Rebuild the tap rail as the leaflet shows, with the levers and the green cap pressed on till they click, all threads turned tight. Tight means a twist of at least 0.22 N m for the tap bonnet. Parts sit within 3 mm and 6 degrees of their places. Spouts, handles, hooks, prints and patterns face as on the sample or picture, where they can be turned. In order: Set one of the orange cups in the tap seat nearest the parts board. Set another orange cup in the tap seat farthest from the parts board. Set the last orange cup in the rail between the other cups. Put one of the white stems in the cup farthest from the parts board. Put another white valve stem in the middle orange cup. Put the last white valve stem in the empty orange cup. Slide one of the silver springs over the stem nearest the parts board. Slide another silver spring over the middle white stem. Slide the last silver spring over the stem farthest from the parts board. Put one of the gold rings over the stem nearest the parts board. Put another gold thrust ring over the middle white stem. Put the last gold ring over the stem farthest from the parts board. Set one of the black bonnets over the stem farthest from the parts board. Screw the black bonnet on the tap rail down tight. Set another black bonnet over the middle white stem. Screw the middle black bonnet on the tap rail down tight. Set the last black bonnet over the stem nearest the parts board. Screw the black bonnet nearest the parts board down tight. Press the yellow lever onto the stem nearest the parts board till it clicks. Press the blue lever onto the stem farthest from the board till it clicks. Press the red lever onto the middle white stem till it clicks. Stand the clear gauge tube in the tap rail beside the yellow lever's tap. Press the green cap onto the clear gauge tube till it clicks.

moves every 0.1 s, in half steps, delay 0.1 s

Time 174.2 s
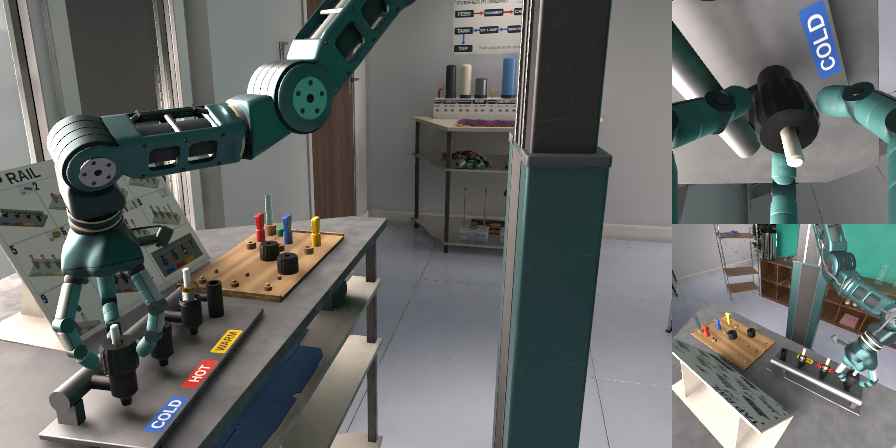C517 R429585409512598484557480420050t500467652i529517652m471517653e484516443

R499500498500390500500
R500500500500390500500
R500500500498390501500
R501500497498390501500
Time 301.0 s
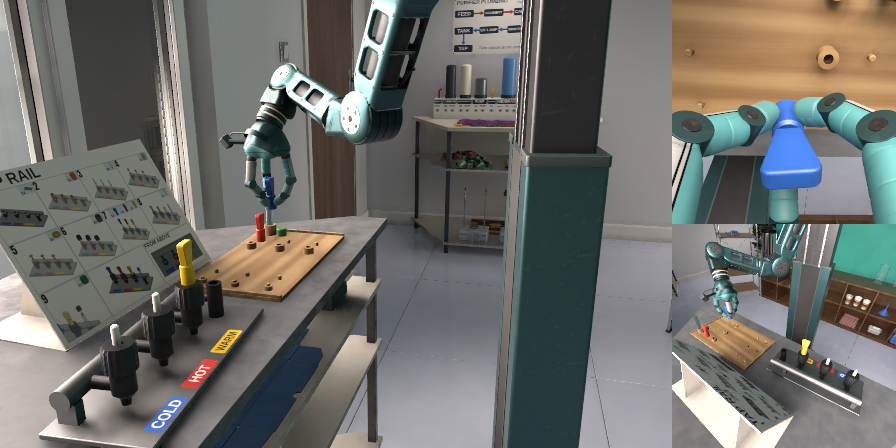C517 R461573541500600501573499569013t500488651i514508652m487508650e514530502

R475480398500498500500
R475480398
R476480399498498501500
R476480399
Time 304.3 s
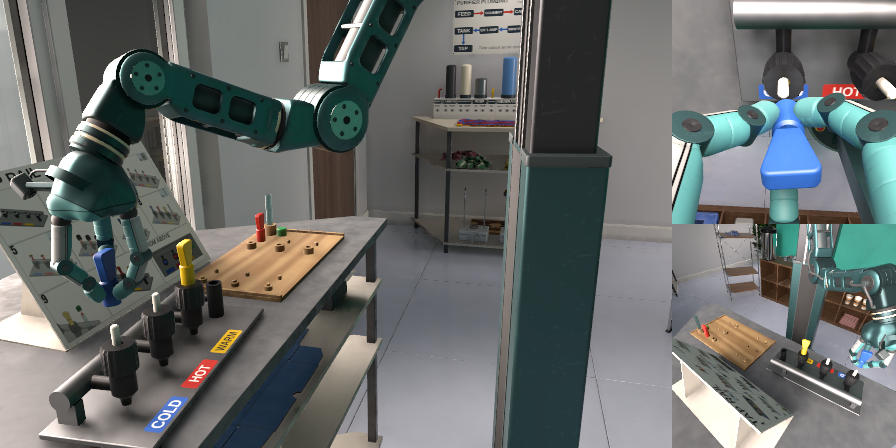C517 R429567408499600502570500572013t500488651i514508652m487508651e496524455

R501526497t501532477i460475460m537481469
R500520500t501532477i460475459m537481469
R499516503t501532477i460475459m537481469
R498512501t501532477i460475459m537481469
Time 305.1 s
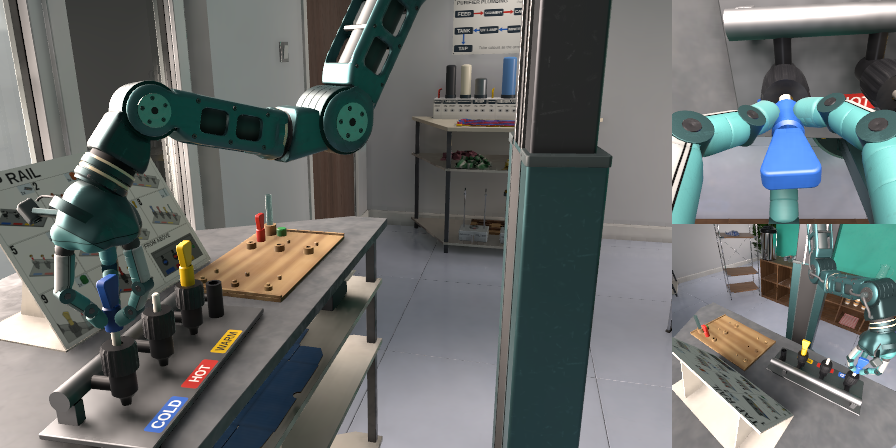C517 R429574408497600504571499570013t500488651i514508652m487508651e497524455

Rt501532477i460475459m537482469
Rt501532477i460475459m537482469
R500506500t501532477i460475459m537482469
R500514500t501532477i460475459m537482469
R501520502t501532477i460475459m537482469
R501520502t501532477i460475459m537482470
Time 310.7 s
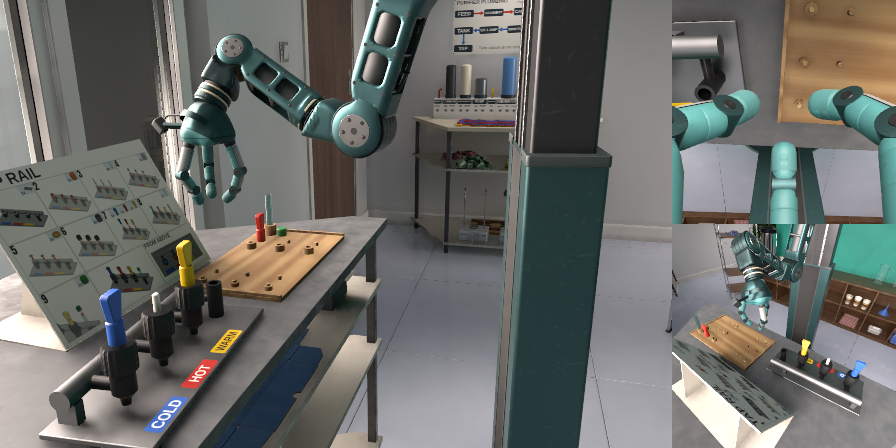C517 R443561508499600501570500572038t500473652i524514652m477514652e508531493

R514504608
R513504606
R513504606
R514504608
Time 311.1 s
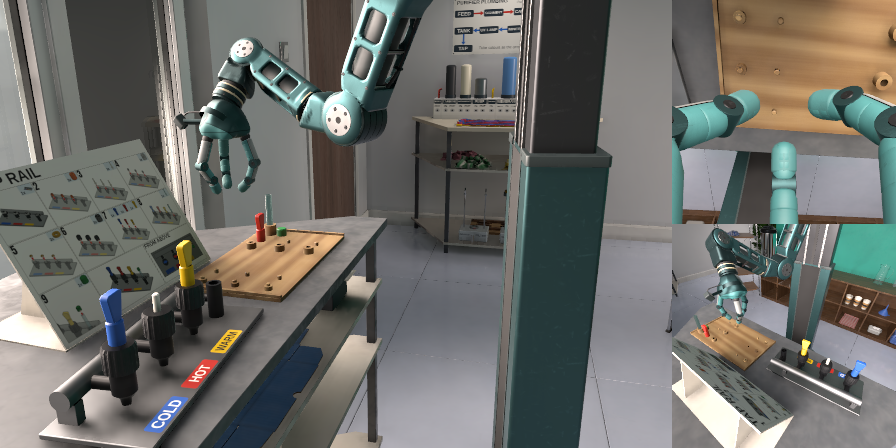C517 R446562532499600500569501572038t500473652i524514652m477514652e505526505

R513504606502498499500
R513504606
R513504606
R515504605500500500500
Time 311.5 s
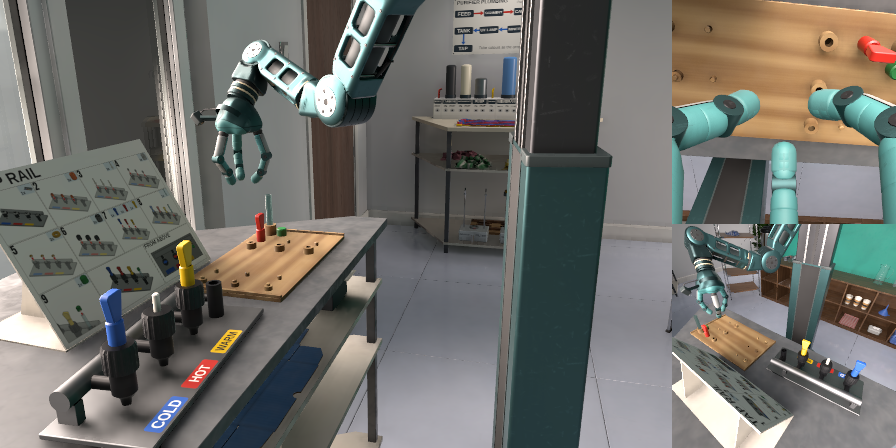C517 R449563555499600500569500573038t500473652i524514652m477514652e501519519

R514504599
R511502580
R508502554
R503502528
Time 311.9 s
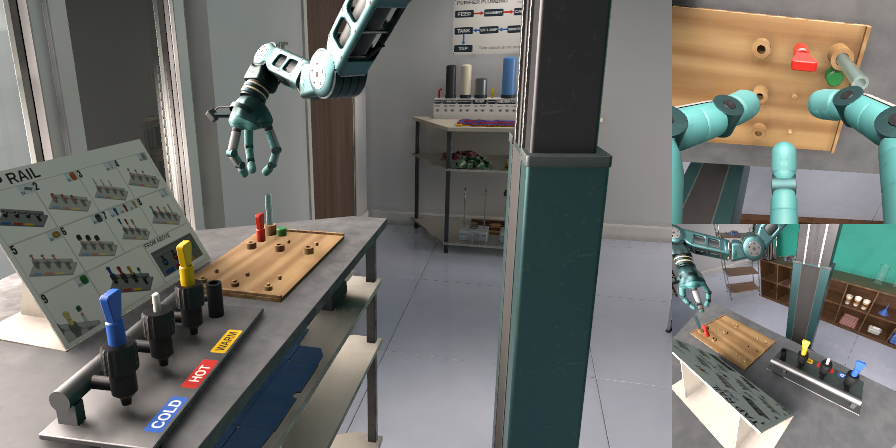C517 R452564575499600500569501573038t500473652i524514652m477514652e499508532

hold
hold
hold
R502500499
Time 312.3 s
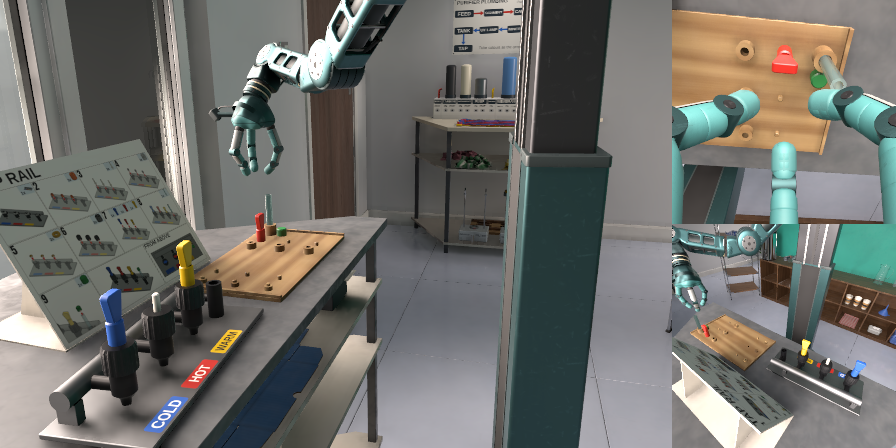C517 R452564577499600500569500573038t500473652i524514652m477514652e499507533

R502500499499500498500
R500504500
R498516501e498514501
R500532500e500536500
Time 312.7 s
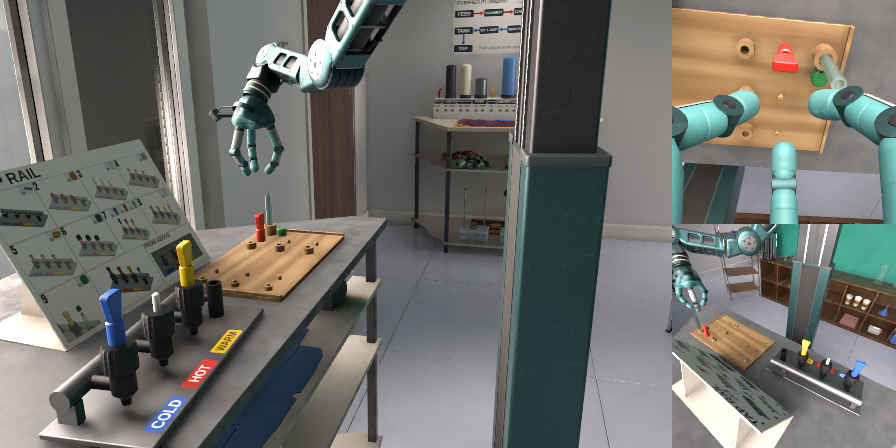C517 R452565577500600500569500573038t500473652i524514652m477514652e499508533

R500546500e502546499
R500552500e500544500
R500550500e500542500
R500544500e500542500
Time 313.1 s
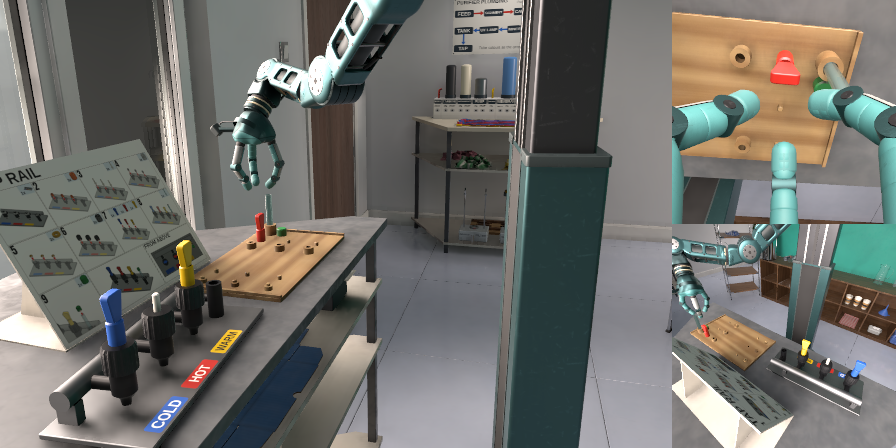C517 R452575577500600500569500573038t500473652i524514652m477514652e499518533

R500542500e500544500
R500534500e500544500
R500520500e500534500
hold
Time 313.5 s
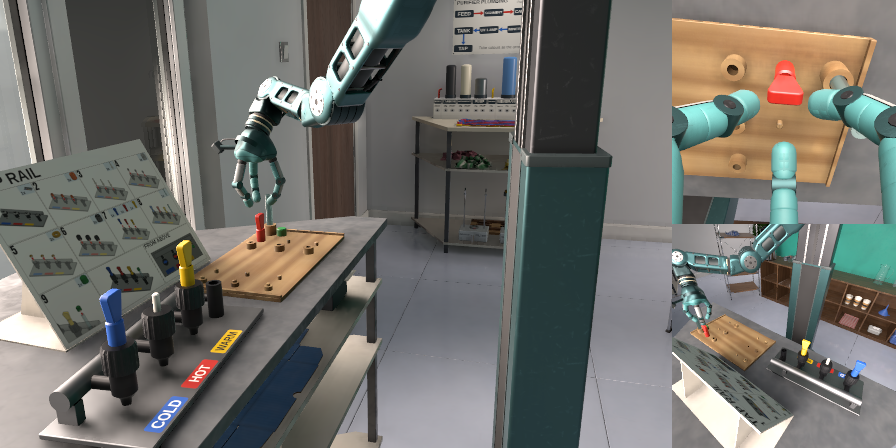C517 R452583577500600500569500573038t500473652i524514652m477514652e499527533

hold
hold
hold
hold
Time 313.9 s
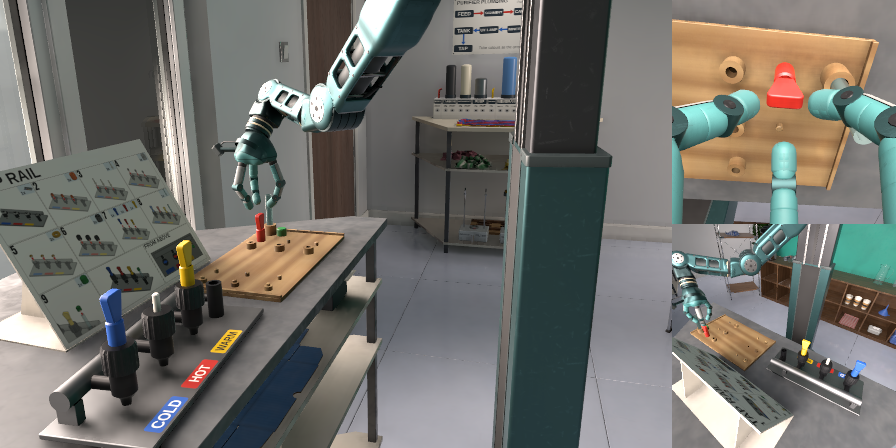C517 R452584577500600500569500573038t500473652i524514652m477514652e499527533

R498514501
R498530501
R500544500
R500554500
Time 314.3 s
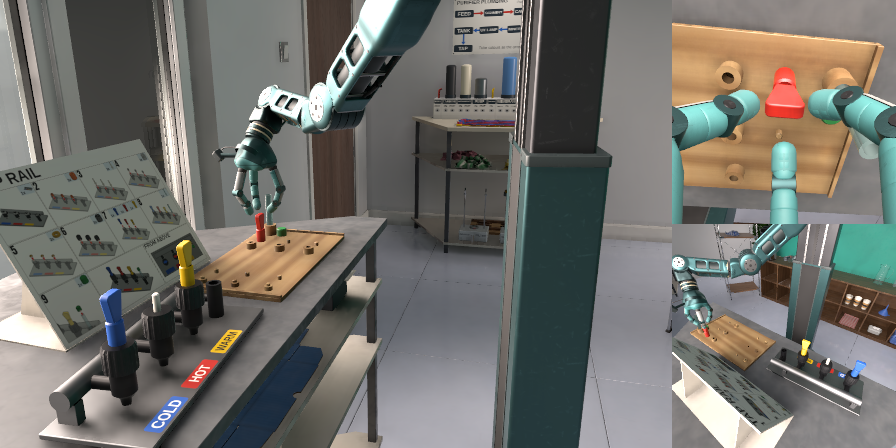C517 R452590577500600500569500573038t500473652i524514652m477514652e498526534

R500556500
R500552500
R500540500
R500524500
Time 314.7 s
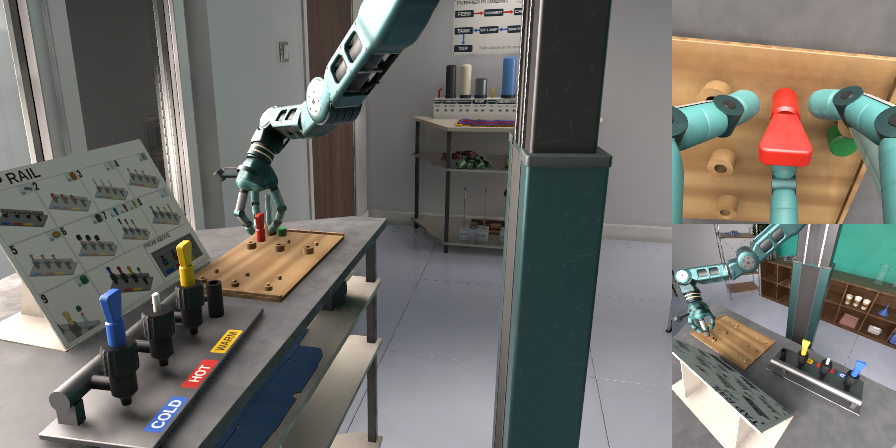C517 R452600577500600500569500573038t500473652i524514652m477514652e497523536

R500512500
hold
hold
Rt500502500i498499500m502499500
Rt500504500i496498500m504498500
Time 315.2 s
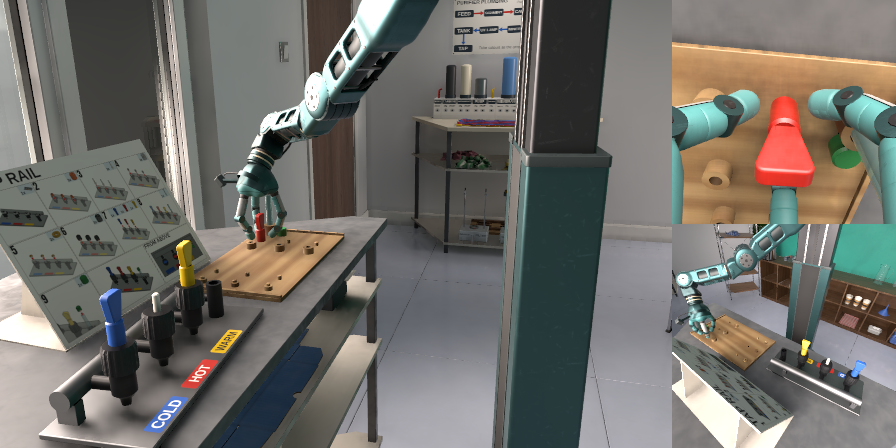C517 R452602577500600500569500573038t500473652i523514652m477513652e496522537

Rt500504500
Rt500504500i496497500m504498500
Rt500504500i496497500m504498500
Rt500504500i496497500m504498500
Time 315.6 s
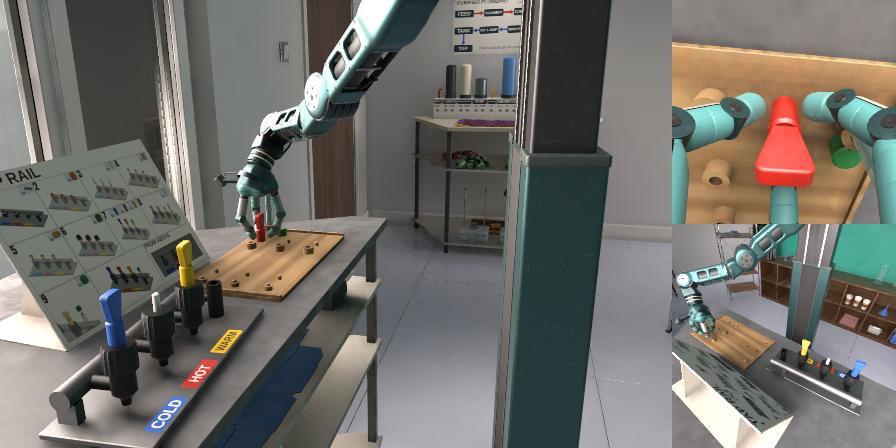C517 R452602577500600500569500573027t500478652i519511653m481511652e496522537

Rt500504500i495497500m504498500
Rt500504500i495497500m504498500
Rt500504500i495497500m504498500
Rt500504500i495497500m504498500
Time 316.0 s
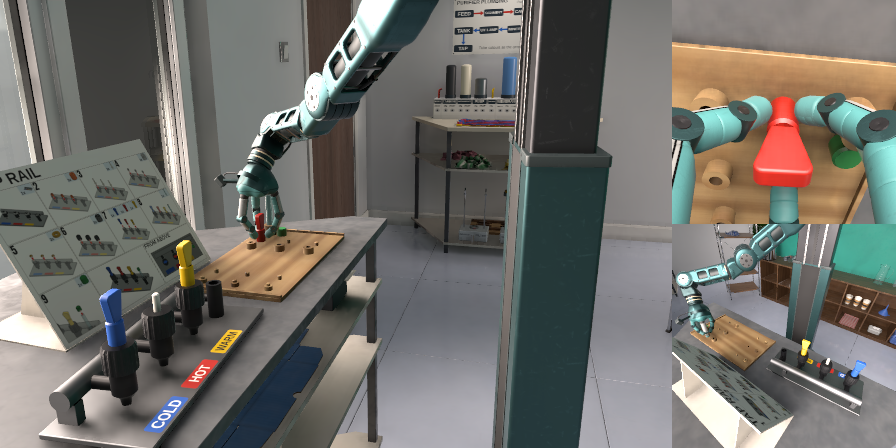C517 R452602577500600500569500573018t500483653i514508653m485509653e496522537

Rt500506497i491495495m509495495
Rt500519489i475486482m525486483
R500502500t500530479i463479465m537479467
Rt500533476i461478461m538478463
R500496500i462478463m537478465
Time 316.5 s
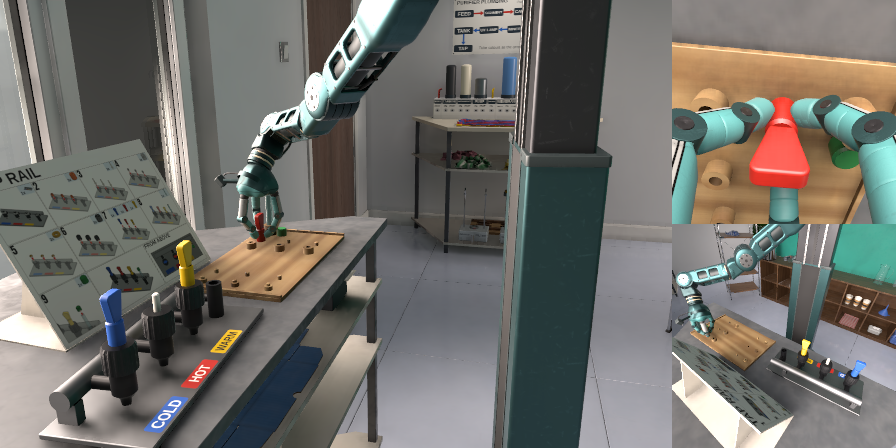C517 R452602577500600500569500573013t500484652i512507651m487507651e496522537

R500476500i463478464
R497454495t500532477
R478444475500498500500
R458448450
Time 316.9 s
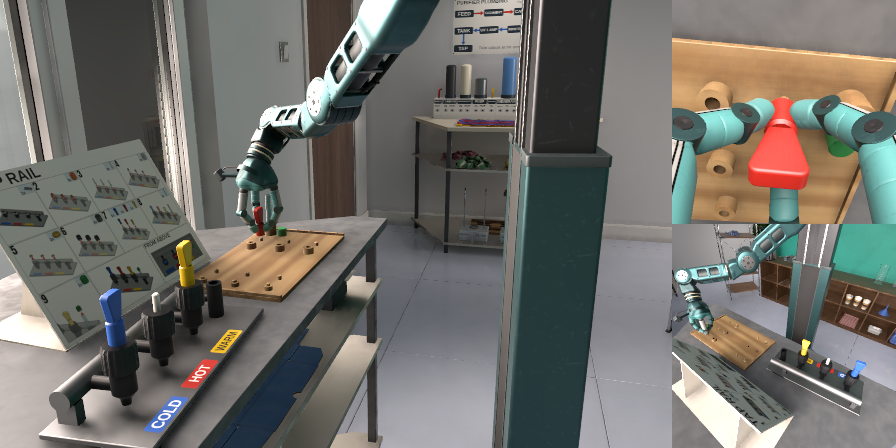C517 R451595576500600500568500573013t500484651i511507651m488507651e497527533

R441462427500498500500
R435478415
R435484412500498500500
R441484409
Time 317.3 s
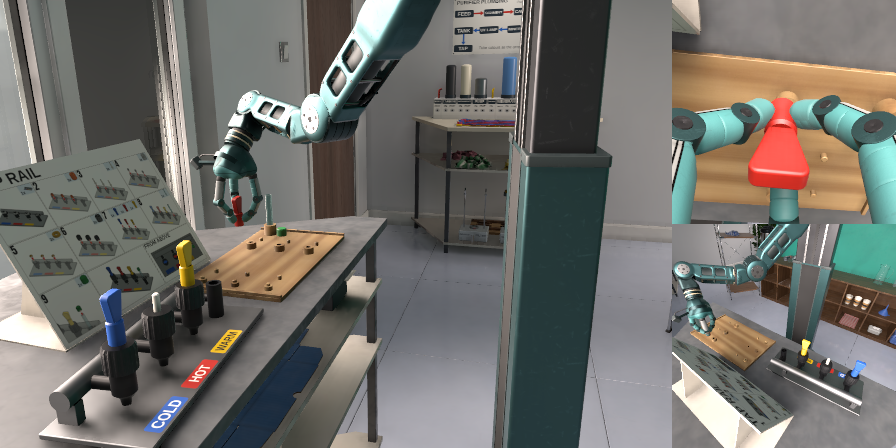C517 R438588560500600500567500574013t500484651i511507651m488507651e493533522

R446482406500498500500
R450482402
R456482399498498501500
R460482399i463478465m536478467
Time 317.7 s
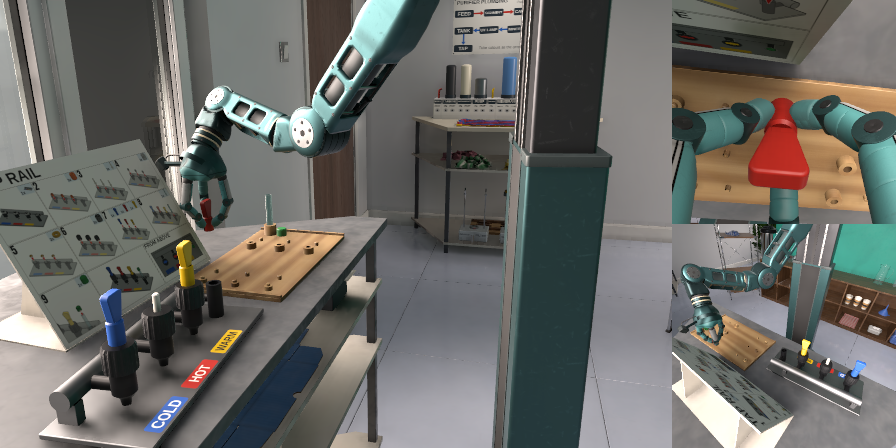C517 R427584539500600501566499575013t500484651i511507651m488507651e489537511

R466484398500498500500
R472482395500498500500
R477482392498498501500i463478464m536478466
R480482393498498501500i464478464m536478466
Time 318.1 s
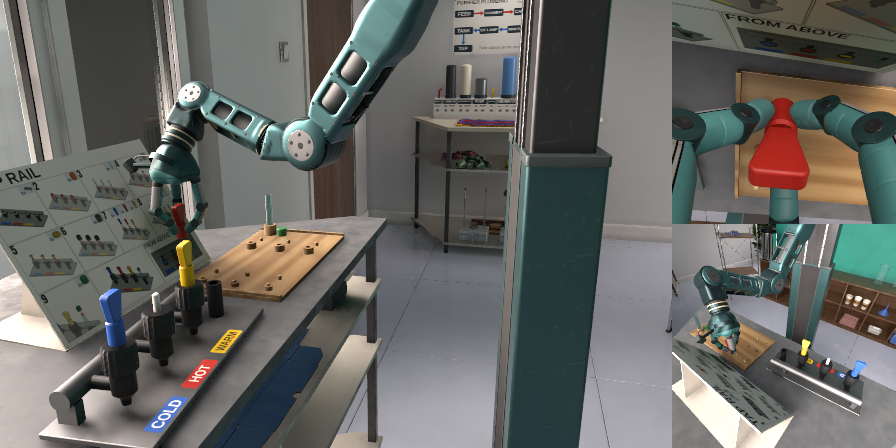C517 R420580516500600501565499576013t500484651i511507651m488507651e488540500

R487484394i464478465m536478467
R493482393500498500500i464477465m536478467
R498482390i464477465m536478467
R503482390498498501500i464477465m536478467
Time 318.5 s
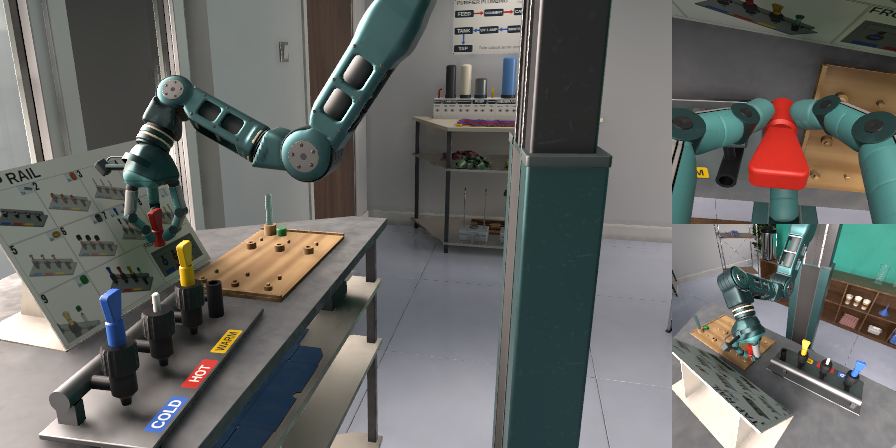C517 R417576492500600501564499577013t500484651i511507651m488507651e488542489

R509482393i464477465m536477467
R516482392499498498500i464477465m536477467
R521480394500498500500i464477465m536477467
R528480395500498500500i464477465m536477467
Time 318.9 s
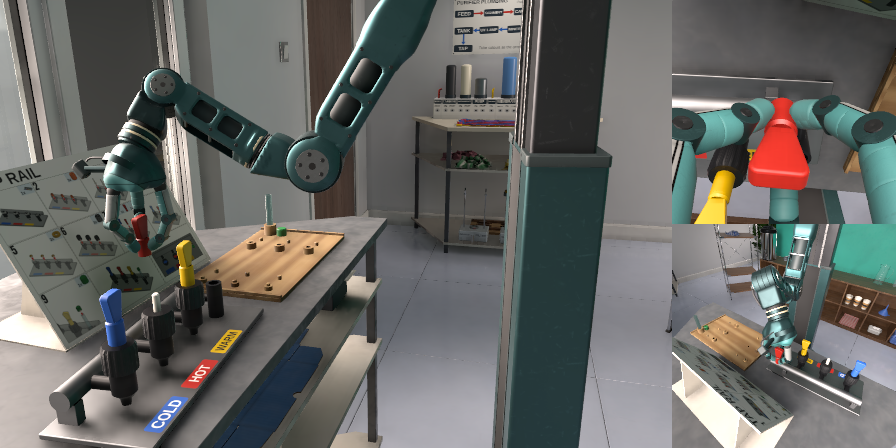C517 R419572468500600501563499578013t500484651i511507651m488507651e490544479

R534482398i464477465m535477467
R538482401498498501500i464477465m535477467
R543480402498496501500i464477465m535477467
R546480408i464477465m535477467
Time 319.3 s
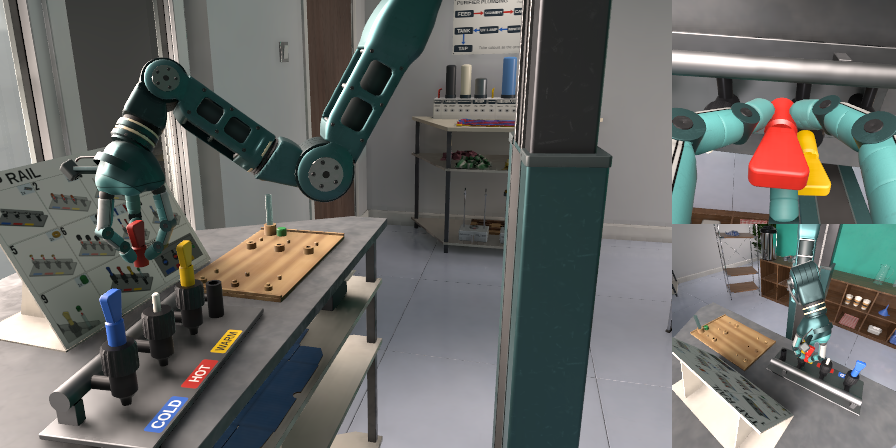C517 R427568446499600500562500578013t500484651i511507651m488507651e494545470

R539486428i464477465m535477467
R528490451t500533477i464477465m535477467
R515494476i464477465m535477467
R503498494i464477465m535477467
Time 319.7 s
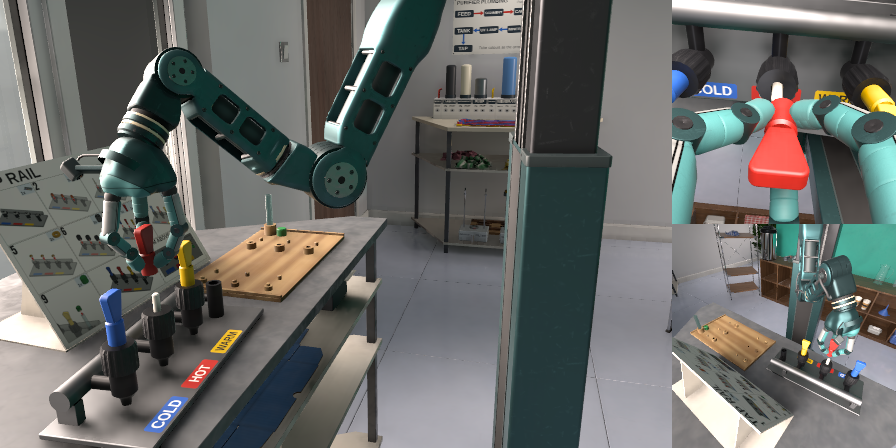C517 R435565432499600500561500579013t500484651i511507651m488507651e496546465

Ri464477465m535477467
Ri464477465m535477467
Ri464476465m535477467
Ri464476465m535477467
